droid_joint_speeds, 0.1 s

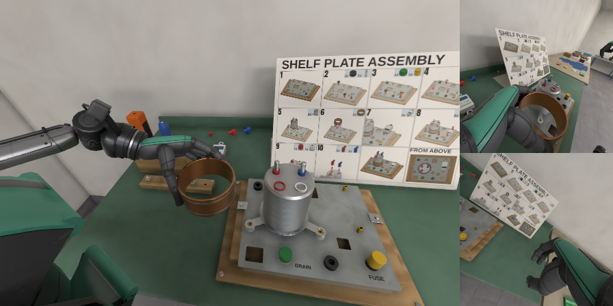R joints 100 88 -59 117 98 -82 12, 430 -333 332, 0 0 -100, 94 34 0, 31, tips 15 24 124, 24 70 126, 6 70 125, -10 40 66, -22 39 59. L joints 94 125 -94 137 143 -47 -9, 307 256 208, -13 -77 -63, -98 20 -4, 96, tips 14 13 122, 20 -108 122, 4 -105 126, -13 -102 121, -27 -98 105. Torso joints 230. Base. Head 34 33. Camera 135 50 491, 61 47 -64, 56 -83 -8

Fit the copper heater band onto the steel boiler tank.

[0.00, 0.01, 0.00, 0.00, 0.00, 0.00, -0.01, 0.68, 0.000, 0.000, 0.000, 0.000, 0.000, 0.000, 0.000, 0.000, 0.000, 0.000, 0.000, 0.000, 0.000, 0.000, 0.000, 0.08, -0.86, 0.60, -0.42, 0.07, -0.31, 0.54, 0.07, 0.000, 0.000, 0.000, 0.000, 0.000, 0.000, 0.000, 0.000, 0.000, 0.000, 0.000, 0.000, 0.000, 0.000, 0.000, 0.000, 0.000, 0.000, 0.00, 0.00, 0.00]
